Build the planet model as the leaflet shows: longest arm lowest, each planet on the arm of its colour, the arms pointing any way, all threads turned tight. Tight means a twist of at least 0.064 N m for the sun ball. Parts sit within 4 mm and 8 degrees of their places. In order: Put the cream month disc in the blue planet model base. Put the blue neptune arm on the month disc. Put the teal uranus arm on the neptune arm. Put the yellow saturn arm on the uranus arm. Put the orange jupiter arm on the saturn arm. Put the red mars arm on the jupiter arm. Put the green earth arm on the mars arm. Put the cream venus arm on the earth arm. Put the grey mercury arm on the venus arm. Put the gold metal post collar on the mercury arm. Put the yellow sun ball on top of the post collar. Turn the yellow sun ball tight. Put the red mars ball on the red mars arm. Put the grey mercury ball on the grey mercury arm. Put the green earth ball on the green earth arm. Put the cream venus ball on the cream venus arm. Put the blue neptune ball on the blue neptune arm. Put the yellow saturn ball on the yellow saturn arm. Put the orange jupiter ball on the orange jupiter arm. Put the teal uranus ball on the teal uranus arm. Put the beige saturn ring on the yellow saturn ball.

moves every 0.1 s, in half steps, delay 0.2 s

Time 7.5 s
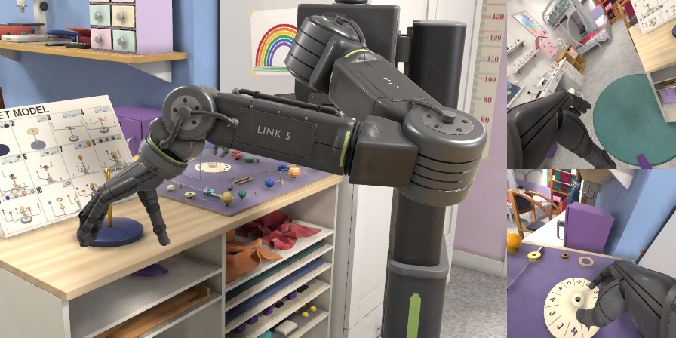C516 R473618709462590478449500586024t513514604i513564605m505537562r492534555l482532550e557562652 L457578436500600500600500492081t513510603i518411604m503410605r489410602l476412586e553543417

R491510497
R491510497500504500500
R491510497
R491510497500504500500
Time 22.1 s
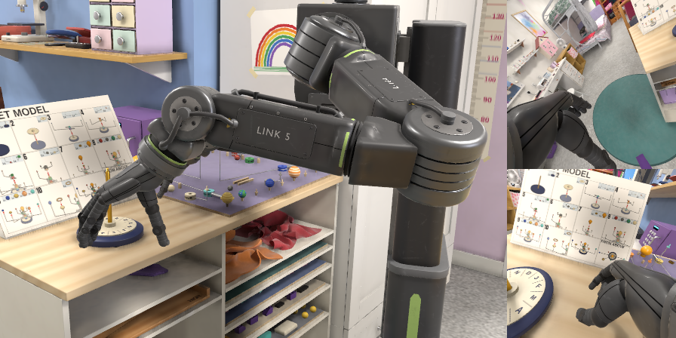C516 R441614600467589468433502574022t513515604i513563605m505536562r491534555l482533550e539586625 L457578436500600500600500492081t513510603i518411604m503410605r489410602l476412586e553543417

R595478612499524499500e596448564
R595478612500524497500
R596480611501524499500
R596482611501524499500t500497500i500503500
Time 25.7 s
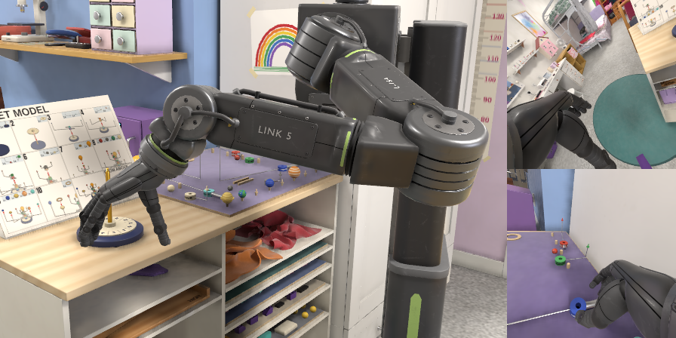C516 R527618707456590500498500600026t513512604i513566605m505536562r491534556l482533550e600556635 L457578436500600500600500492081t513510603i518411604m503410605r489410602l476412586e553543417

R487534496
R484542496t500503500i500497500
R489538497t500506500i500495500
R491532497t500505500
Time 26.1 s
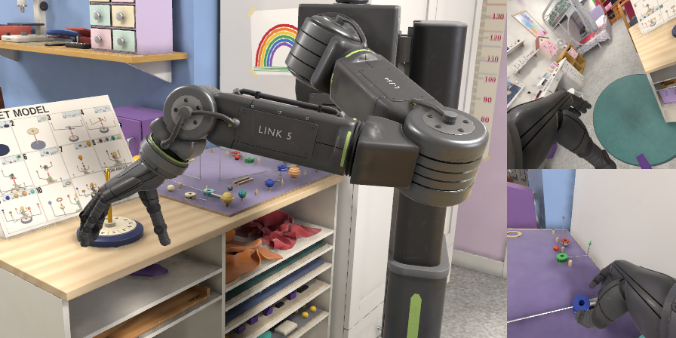C516 R525621706456590500498500600026t513513604i513566605m505536562r491534556l482533550e598558635 L457578436500600500600500492081t513510603i518411604m503410605r489410602l476412586e553543417

Rt500504500i500495500
Rt500503500i500495500
Rt500503500
Rt500503500i500495500
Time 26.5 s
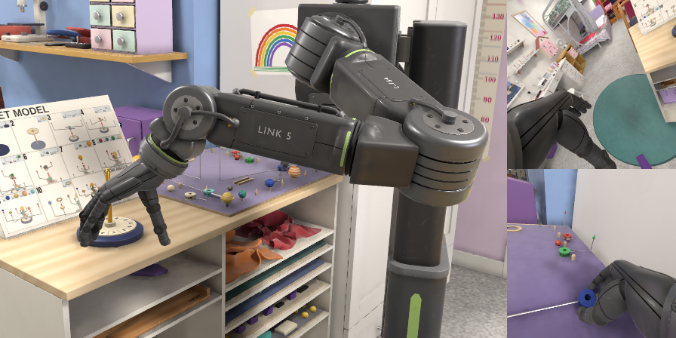C516 R524626706456590500498500600018t513518604i513561605m505536562r491534556l482533550e596561635 L457578436500600500600500492081t513510603i518411604m503410605r489410602l476412586e553543417

Rt500504500i500501500
Rt500504499i501494499r500500499
Rt501510498i502488497m500500498r500500497l501500498
Rt501515496i502482495m500500497
Ri502484495
Rt501516496i502484495m500500497r500500498l501500498
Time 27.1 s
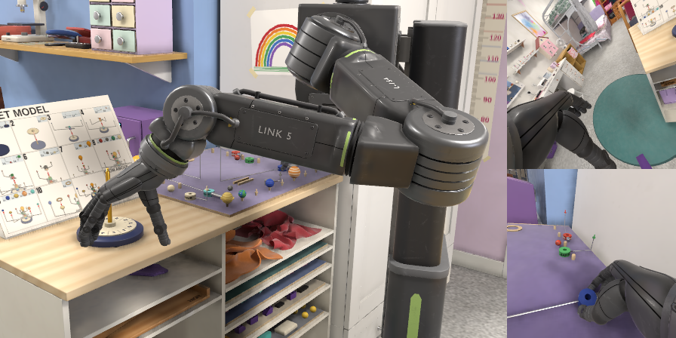C516 R524626706456590500498500600015t513520604i513558605m505536562r491534555l482533550e596561635 L457578436500600500600500492081t513510603i518411604m503410605r489410602l476412586e553543417

R499494499m500500497r500500498
R499482499r500500498l500500498
R485468486500494500500t502517495m500500497r500500498l500500498
R468454467500484500500
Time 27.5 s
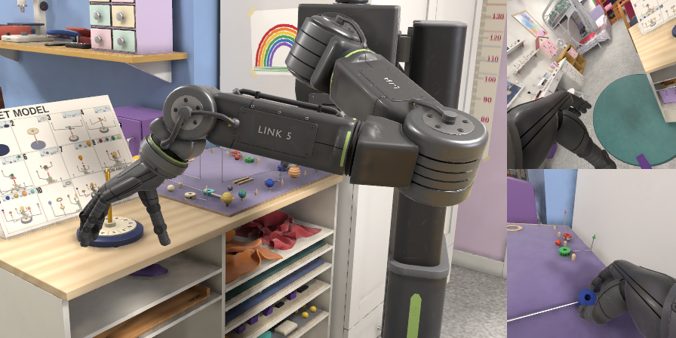C516 R524626706456590500498500600014t513520604i513557605m505537558r492534552l483533547e596561635 L457578436500600500600500492081t513510603i518411604m503410605r489410602l476412586e553543417

R445448442499476501500m500500498r500500498l500501498e513470512
R426452421499472501500m500500498r500501498e507476513
R414458407499470501500
R408464399499470501500
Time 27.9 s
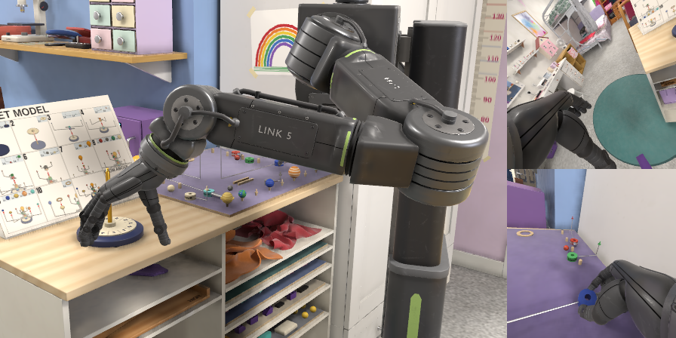C516 R520620702456590497492500600014t513521604i513557605m505537555r492534550l482533545e598558635 L457578436500600500600500492081t513510603i518411604m503410605r489410602l476412586e553543417

R407468395500470500500t502516496m500501499r500501498l500501499
R405470394500468500500e475506518
R407472392500468500500e469502523
R407474389499468501500
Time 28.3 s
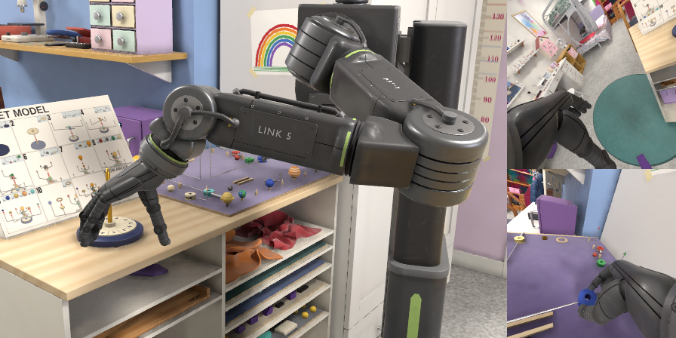C516 R506614686457590490476500597014t513521604i513557605m505537554r492535548l482534544e597558637 L457578436500600500600500492081t513510603i518411604m503410605r489410602l476412586e553543417

R411476388499466501500
R412474386500466500500
R415474386500466500500
R415474386500466500500e436508533
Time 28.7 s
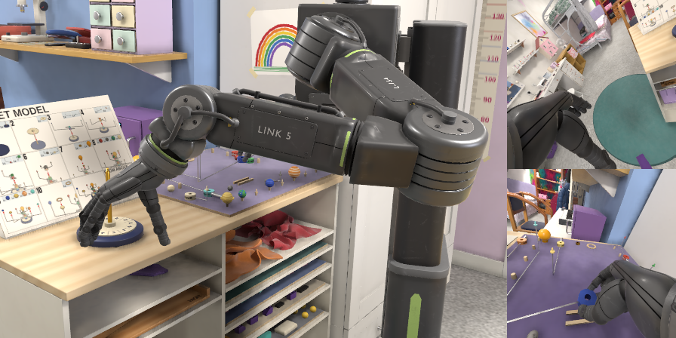C516 R491610668459590482460500591014t513520604i513557605m505538553r492536547l482535543e591559640 L457578436500600500600500492081t513510603i518411604m503410605r489410602l476412586e553543417

R415474386500466500500
R415474386500466500500
R415472386497468500500
R415472386499468501500
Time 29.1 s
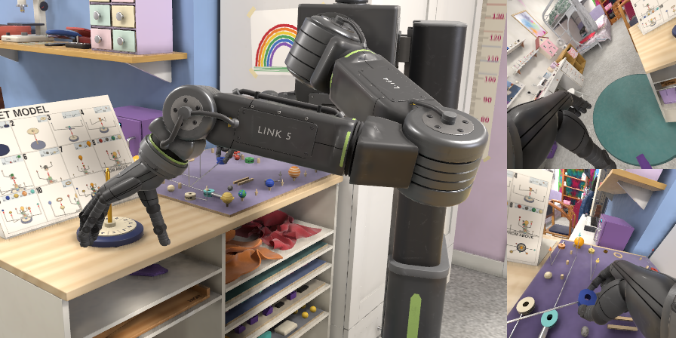C516 R475606648464590475442499581014t513520604i513557605m505538553r492536547l482535543e578563645 L457578436500600500600500492081t513510603i518411604m503410605r489410602l476412586e553543417

R415470386499468501500
R415470386499468501500
R415468386499468501500
R416466385499466501500
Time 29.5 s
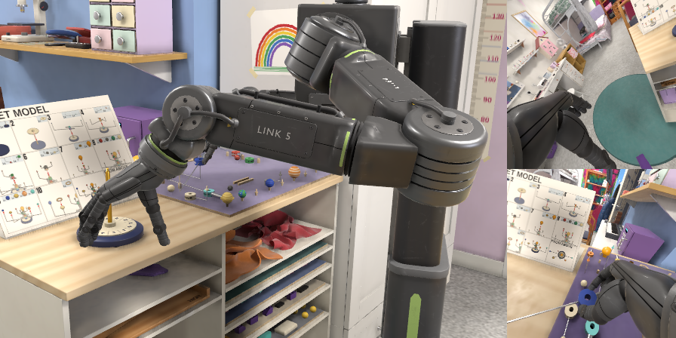C516 R463602631469590470430500571014t513520604i513557605m505538553r492536547l482535543e567568645 L457578436500600500600500492081t513510603i518411604m503410605r489410602l476412586e553543417

R416464385499466501500
R416464385499466501500
R416462385499466501500
R416460385500466500500t503517495r500501500
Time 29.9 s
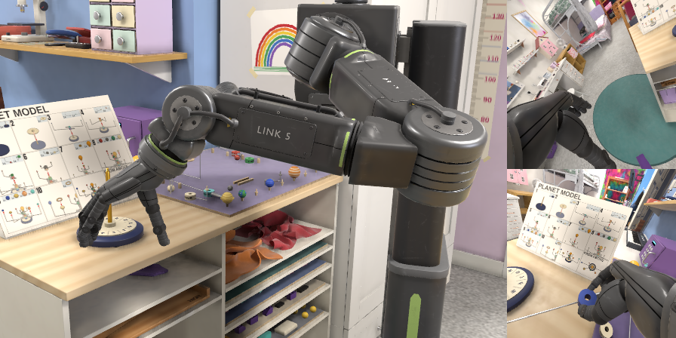C516 R449597613475590464418500558014t513520604i513557605m505538553r492536547l482535543e549575641 L457578436500600500600500492081t513510603i518411604m503410605r489410602l476412586e553543417

R416460385500466500500
R419462385500468500500
R424466392500470503500e393480453
R434470404500474503500e406468469
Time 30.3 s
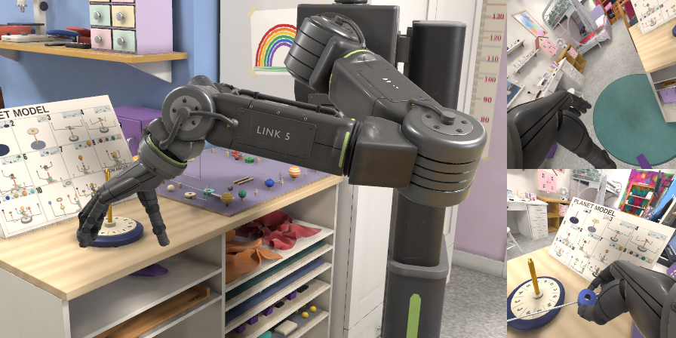C516 R436592594482590460409501542014t514521604i513557605m505538553r492536547l482535543e530577633 L457578436500600500600500492081t513510603i518411604m503410605r489410602l476412586e553543417

R448476424500480503500e426468477
R463484446
R478490468499492501500
hold
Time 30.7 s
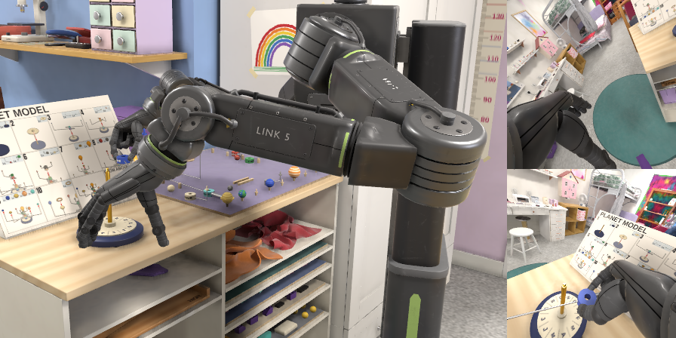C516 R423587577489590458404500527014t514521604i513557605m505538553r492536547l482535543e512573626 L457578435500600500600500492081t513510603i518411604m503410605r489410602l476412586e553543417

R497496494
hold
hold
hold
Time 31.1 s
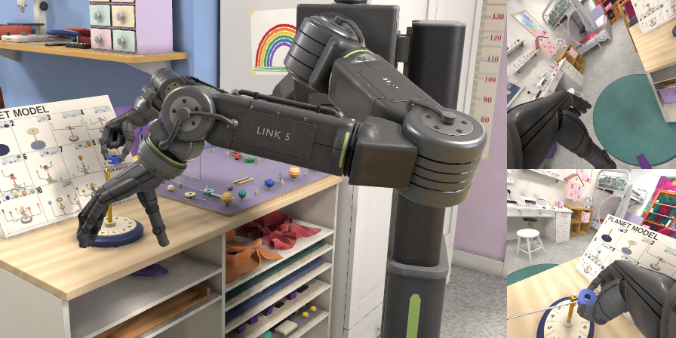C516 R421586574489590457403500524014t514521604i513557605m505538553r492536547l482535543e510572625 L457578436500600500600500492081t513510603i518411604m503410605r489410602l476412586e553543417

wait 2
R504498504
hold
R504498504
hold
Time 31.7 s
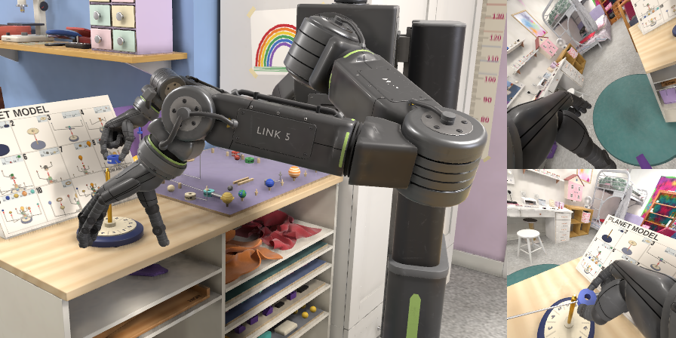C516 R421586574489590457403500524014t514521604i513557605m505538553r492536547l482535543e510572625 L457578436500600500600500492081t513510603i518411604m503410605r489410602l476412586e553543417

hold
R501498496
R498500490
R491500480
R488502475
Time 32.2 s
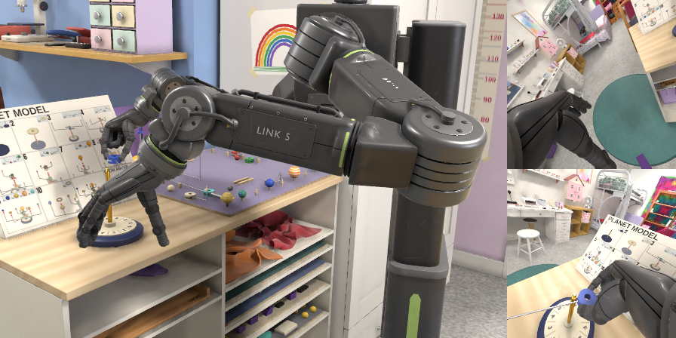C516 R421586574489590457403500524014t514521604i513557605m505538553r492536547l482535543e510572625 L457578436500600500600500492081t513510603i518411604m503410605r489410602l476412586e553543417

R488502475
R492502479
R497502489499500501500
R501504496
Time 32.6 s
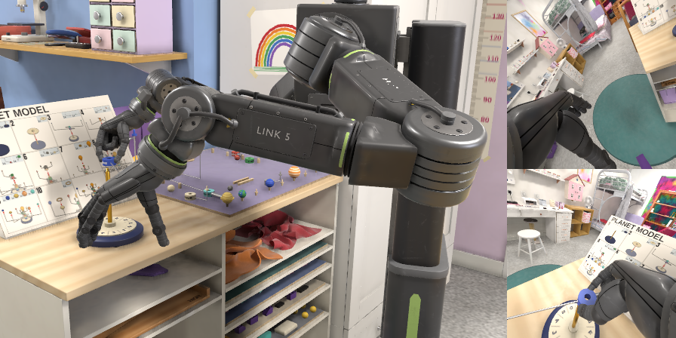C516 R419586570489590457403500524014t514521604i513557605m505538553r492536547l482535543e508573622 L457578435500600500600500492081t513510603i518411604m503410605r489410602l476412586e553543417

R503510500t501516496
R503518500
R501524501
R501530501
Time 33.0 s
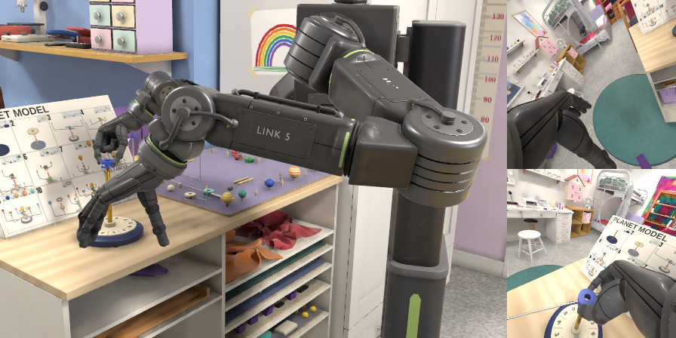C516 R419588569489589457403500524014t514521604i513557605m505538553r492536547l482535543e507573621 L457578436500600500600500492081t513510603i518411604m503410605r489410602l476412586e553543417

R501546501
R503564503
R504578501
R503586503
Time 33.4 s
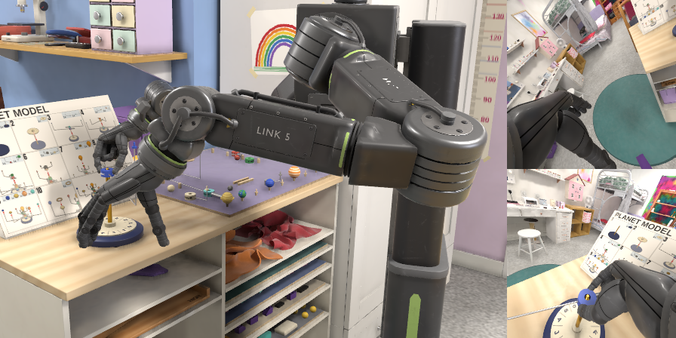C516 R418594569489589457403500524014t514520604i513557605m505538553r492536547l482535543e509575620 L457578435500600500600500492081t513510603i518411604m503410605r489410602l476412586e553543417

R504590501
R503588503e517516488
R503578503e512514490
R501564501e508510488
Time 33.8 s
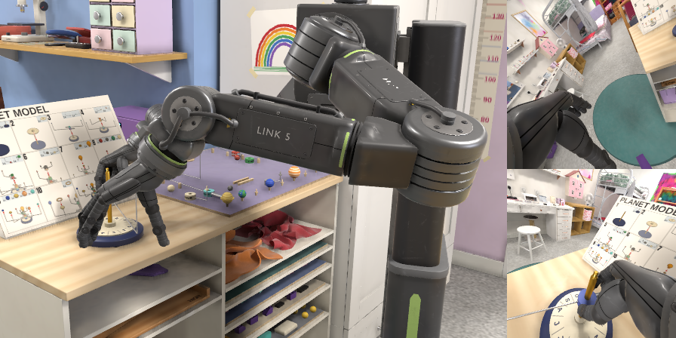C516 R418608569489589457403500524014t514520604i513557605m505538553r492536547l482535543e512578618 L457578436500600500600500492081t513510603i518411604m503410605r489410602l476412586e553543417

R504546501e507510490
R503532503e504506493
hold
R501508501
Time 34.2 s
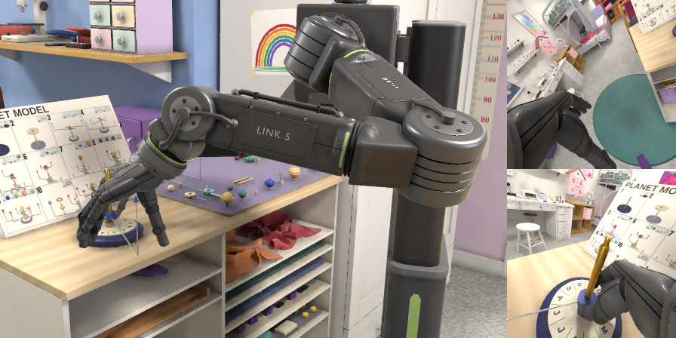C516 R418618569489589457403500524014t514521604i513557605m505538553r492536547l482535543e514580616 L457578436500600500600500492081t513510603i518411604m503410605r489410602l476412586e553543417

hold
hold
hold
Rt500513497i501488497
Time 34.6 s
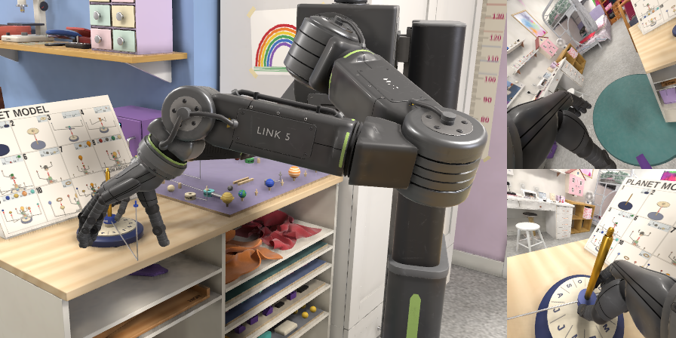C516 R418620569489589457403500524015t514520604i513557605m505538553r492536547l482535543e514581616 L457578435500600500600500492081t513510603i518411604m503410605r489410602l476412586e553543417

Rt500504499i500496499
Rt500499500i500501500
Rt500499500i500501500
Rt500498500i500502500
Rt500498500i500502500
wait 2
R503496503t500498500i500502500m500499504r500500503l500499503
R506486506500498500500t500496500i500505500m500500505r500498505
R509474514500496500500t499496500m500500505r500497504l501498503
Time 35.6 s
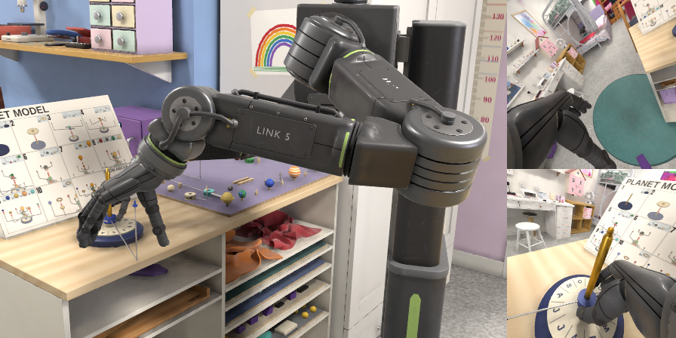C516 R418620569489589457403500524020t513517604i513561605m505538553r492536547l482535543e514581616 L457578436500600500600500492081t513510603i518411604m503410605r489410602l476412586e553543417

R519466535500490500500m500500505r500498504l501499503
R533466559499484499500m500500504r500499504l500499503
R546472585500478497500m500499503r500501503l500500502
R557480603500474497500m500500502r500500502
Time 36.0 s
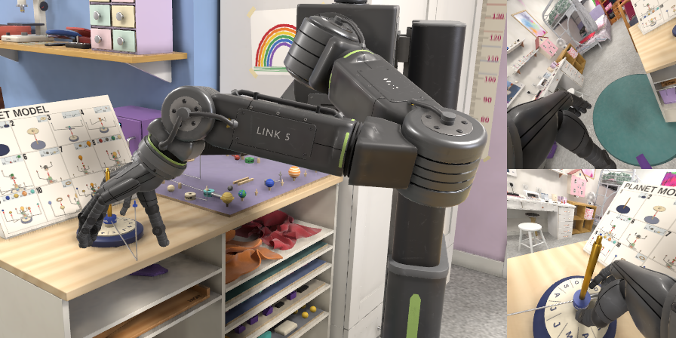C516 R420616572490590457402500521025t513513604i513565605m505537560r492534553l482533547e515580618 L457578435500600500600500492081t513510603i518411604m503410605r489410602l476412586e553543417

R565488617499472499500l500500501
R571494623499472499500
R574500628499472499500l500500501
R577502628499472499500t500499500i500501500
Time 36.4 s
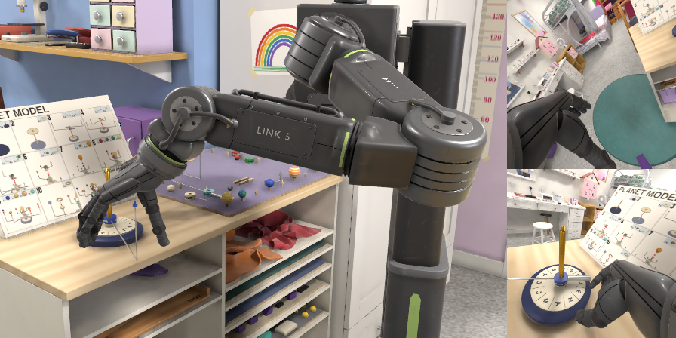C516 R429613588497590456400501508026t513513604i513566605m505537562r492534555l482533549e522575632 L457578436500600500600500492081t513510603i518411604m503410605r489410602l476412586e553543417

R577504628500472500500
R578506627500472500500
R580506625500472500500
R584508624500472500500
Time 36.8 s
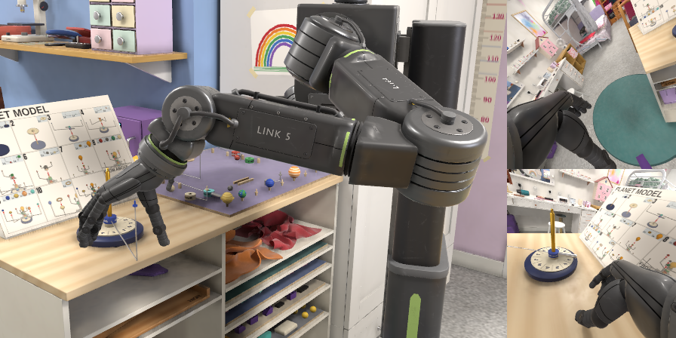C516 R442614608504590456400501492027t513512604i513566605m505537562r492534555l482533550e534566646 L457578436500600500600500492081t513510603i518411604m503410605r489410602l476412586e553543417

R588508619500472503500
R588508614500472503500
R583510601500476503500
R573510586500480500500
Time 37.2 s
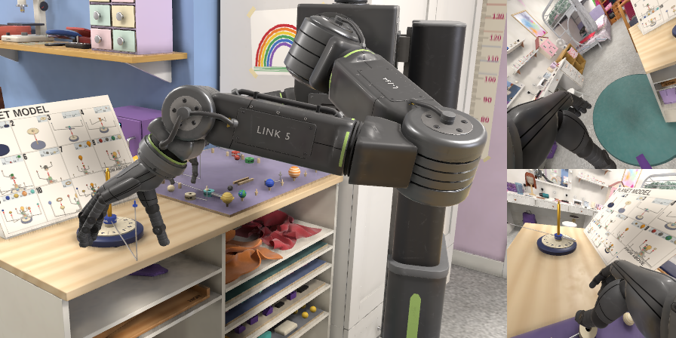C516 R455615628510590457403500477027t513512604i513566605m505537562r492534555l482533550e544560652 L457578436500600500600500492081t513510603i518411604m503410605r489410602l476412586e553543417

R555508564500484500500
R538506541
R523504522
hold
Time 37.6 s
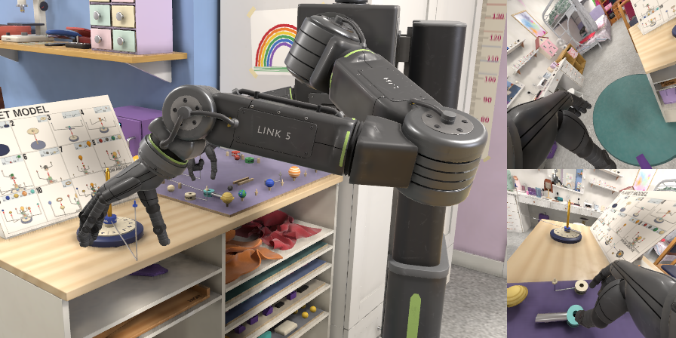C516 R466617641514590459406499466027t513512604i513566605m505537562r492534555l482533550e550557655 L457578436500600500600500492081t513510603i518411604m503410605r489410602l476412586e553543417

hold
hold
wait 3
R500500497
hold
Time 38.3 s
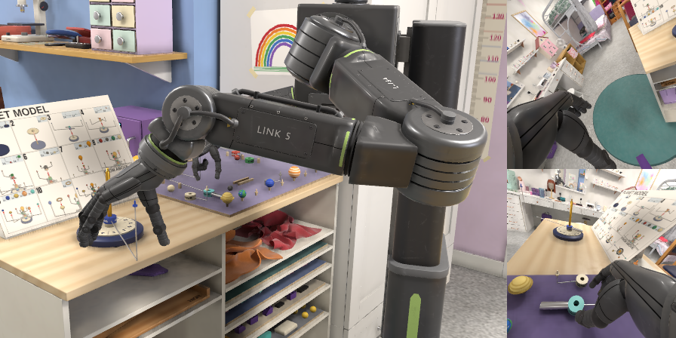C516 R468617643515590459406500465027t513512604i513566605m505537562r492534555l482533550e551556655 L457578436500600500600500492081t513510603i518411604m503410605r489410602l476412586e553543417

hold
hold
R504510496
R505522491
R508536486e497512494
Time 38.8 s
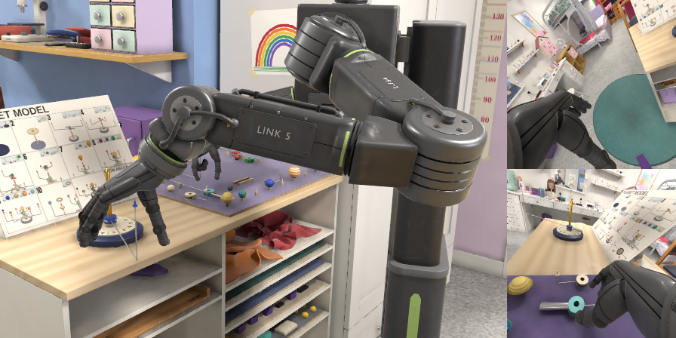C516 R468617643515590459406500465027t513512604i513566605m505537562r492534555l482533550e551556655 L457578436500600500600500492081t513510603i518411604m503410605r489410602l476412586e553543417

R508542483t500503500i500497500
R508540486t500505500i500495500
R507532490t500505500
Rt500505500i500495500
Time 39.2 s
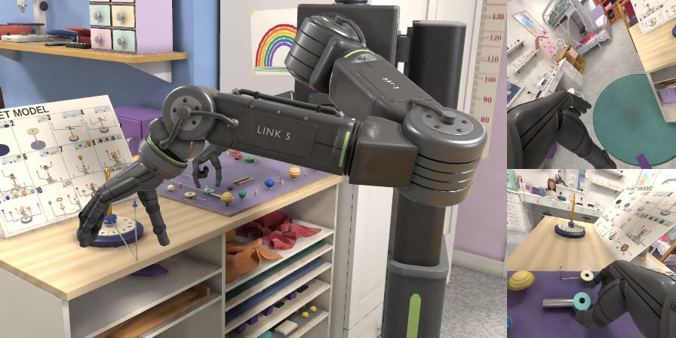C516 R469623641515590459406499465025t513513605i513565605m505537562r492534555l482533550e551558654 L457578436500600500600500492081t513510603i518411604m503410605r489410602l476412586e553543417

R503508497t500504500i500495500
R501502499t500504500i500495500
Rt500504500i500495500
Rt500501500i500498500
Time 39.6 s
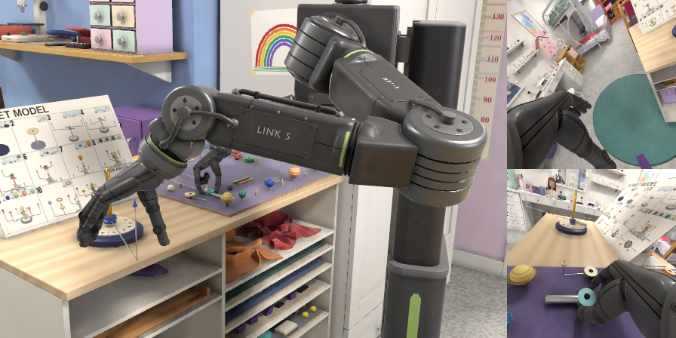C516 R470626640515590459406500465017t513519605i513559606m505537562r492534555l482533550e550560653 L457578436500600500600500492081t513510603i518411604m503410605r489410602l476412586e553543417

Rt501507498i501493498m500500499r500500499l500500499
Rt501513496i502487496m500500497r500500497l501500498
Rt501517495i502483495
Rt501516496m500500497l501501498
Rm500500497r500500498l501500498
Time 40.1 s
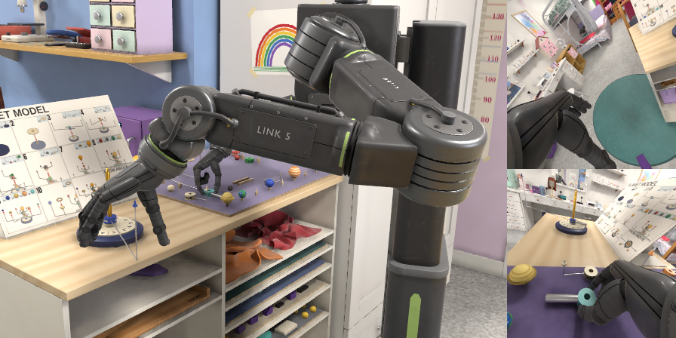C516 R470626640515590459406500465015t513520604i513557605m505537560r492534554l482533549e550560653 L457578436500600500600500492081t513510603i518411604m503410605r489410602l476412586e553543417

R500492500r500500498l500500498
R500480500m500500497r500500498l500500498
R496458493500506500500
R488430483500514500500m500500498r500500498l500500498
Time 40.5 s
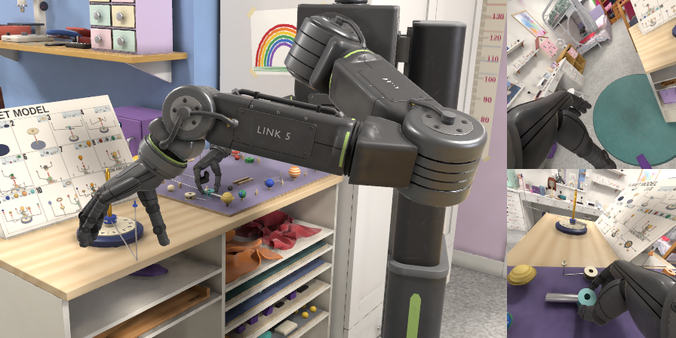C516 R469626640515590459406500465014t513520604i513557605m506537557r492534551l483533546e550560653 L457578436500600500600500492081t513510603i518411604m503410605r489410602l476412586e553543417

R476408467500522500500m500500498r500500498
R463392451500528500500
R452390435497532500500
R443394424497534500500m500501498r499501499l500501499
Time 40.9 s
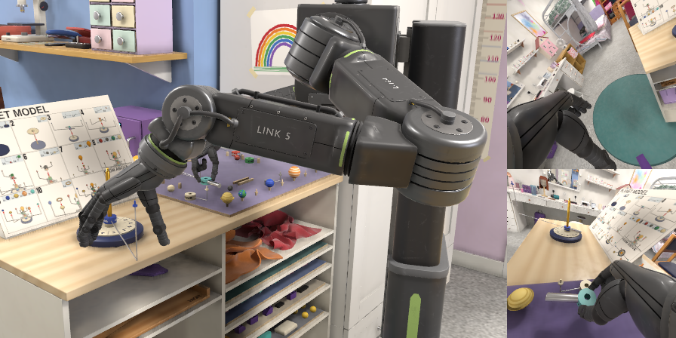C516 R467615637512590458404500473014t513520604i513557605m506537555r492533549l482533544e553555656 L457578436500600500600500492081t513510603i518411604m503410605r489410602l476412586e553543417

R434406413497536500500
R428420404499538501500
R424432397499540501500
R421442392499540501500r500501499l500501499
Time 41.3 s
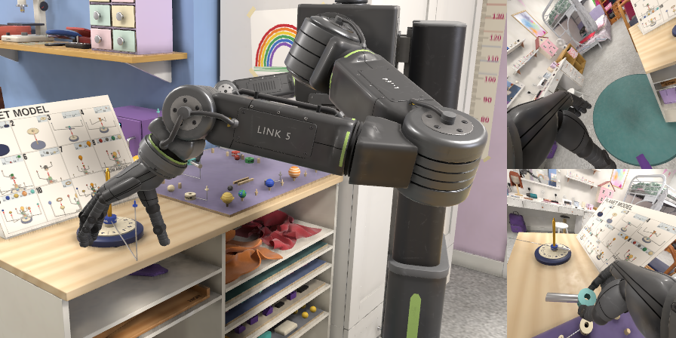C516 R457599625505590457400501491015t513520604i513557605m506538553r491534548l482534543e551549658 L457578436500600500600500492081t513510603i518411604m503410605r489410602l476412586e553543417

R419446390499538501500
R421448389499536501500
R422448387499536501500
R423450386500538503500
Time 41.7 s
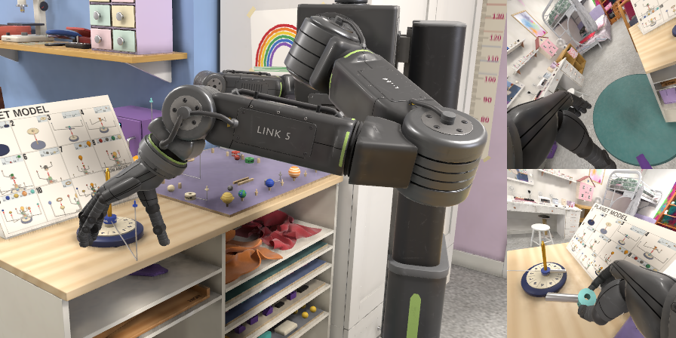C516 R443590607496590457401501512015t513520604i513557605m506538552r491535547l482535543e540556654 L457578436500600500600500492081t513510603i518411604m503410605r489410602l476412586e553543417

R423458389500540503500e383536414
R424472395500544503500e383514417
R430492406499544501500e393492426
R437512421501540501500e412492430
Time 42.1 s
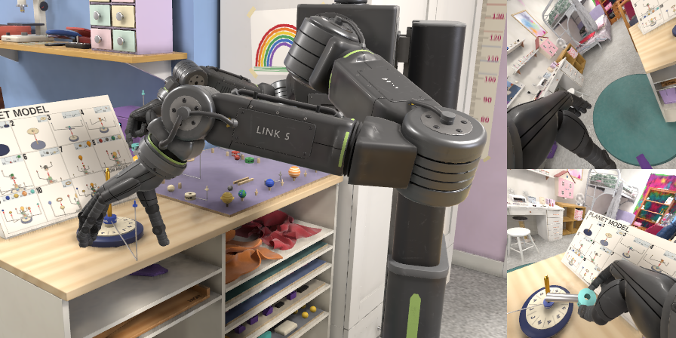C516 R430582589486590458406501533015t513520604i513557605m506538552r492535547l482535542e521564642 L457578436500600500600500492081t513510603i518411604m503410605r489410602l476412586e553543417

R452522440501532501500e438500438
R468526461501524501500e459508450
R482520478
R493512490
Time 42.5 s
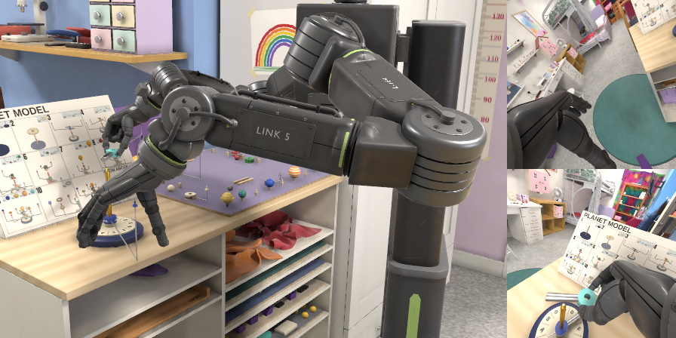C516 R419584577477590462415500552015t513520604i513557605m506538552r492535547l482535542e506564631 L457578435500600500600500492081t513510603i518411604m503410605r489410602l476412586e553543417

hold
hold
hold
hold
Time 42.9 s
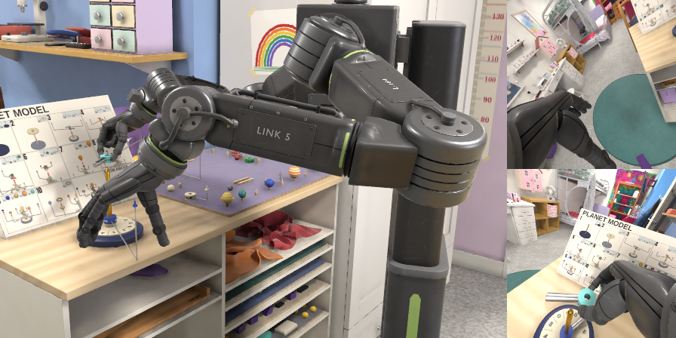C516 R417586575475590464417500556015t513520604i513557605m506538552r492535547l482535542e503565627 L457578436500600500600500492081t513510603i518411604m503410605r489410602l476412586e553543417

hold
R503500503
R504500504
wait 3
R504498496
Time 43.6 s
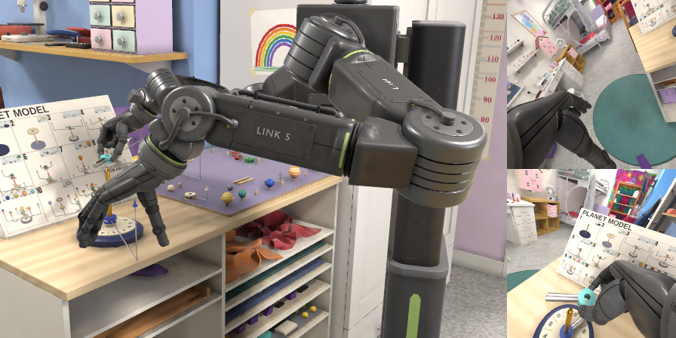C516 R417586575475590464417500556015t513520604i513557605m506538552r492535547l482535542e504565627 L457578436500600500600500492081t513510603i518411604m503410605r489410602l476412586e553543417

R505500489
R508500477501500499500
R508500472e485494486
R508500472e483488492
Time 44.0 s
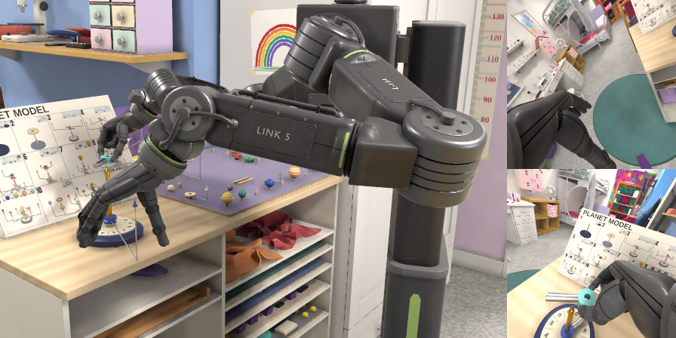C516 R418586574475590464417500556015t513520604i513557605m506538552r492535547l482535542e503565627 L457578436500600500600500492081t513510603i518411604m503410605r489410602l476412586e553543417

R507500479e486484498
R507502487e489484503
R504504496e492484506
R503510500500500500500e493486507
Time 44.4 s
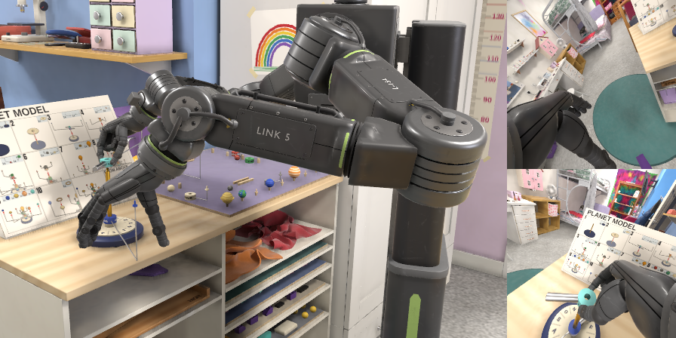C516 R418587569476590464417500556015t513520604i513557605m506538552r492535547l482535542e501563625 L457578435500600500600500492081t513510603i518411604m503410605r489410602l476412586e553543417

R501516501e496490507
R501522501e500496503
R504528501
R504540501
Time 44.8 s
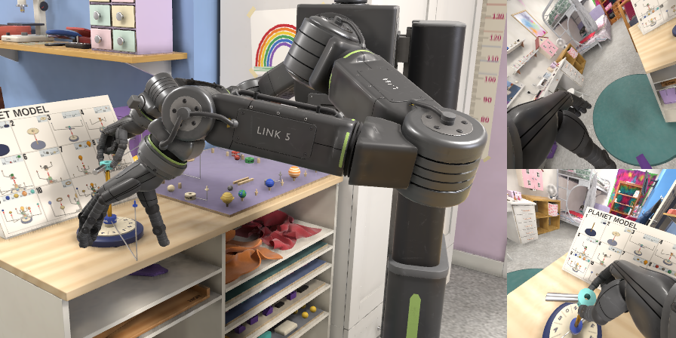C516 R418589569476590465417500556015t513520604i513557605m506538552r492535547l482535542e500562626 L457578436500600500600500492081t513510603i518411604m503410605r489410602l476412586e553543417

R504554501
R503570503
R501578501
R501582501e512526487
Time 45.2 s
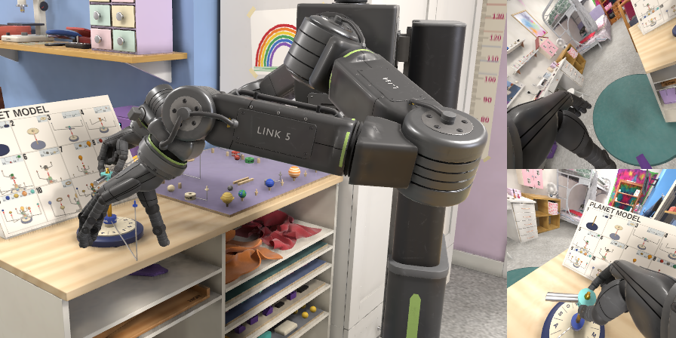C516 R419596569476590465417500556015t513520604i513557605m506538552r492535547l482535542e501563626 L457578436500600500600500492081t513510603i518411604m503410605r489410602l476412586e553543417

R503580500e515532481
R501568501e515530481
R503556503e514526483
R503540503e508516488
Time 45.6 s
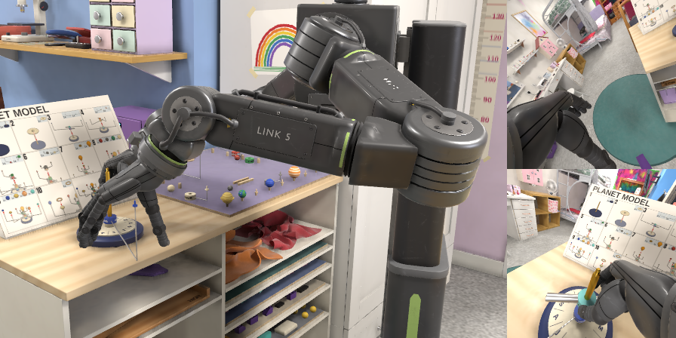C516 R418609569476590465417500556015t513520604i513557605m506538552r492535547l482535542e504568624 L457578436500600500600500492081t513510603i518411604m503410605r489410602l476412586e553543417

R504528501
R503514500
R501506501
hold
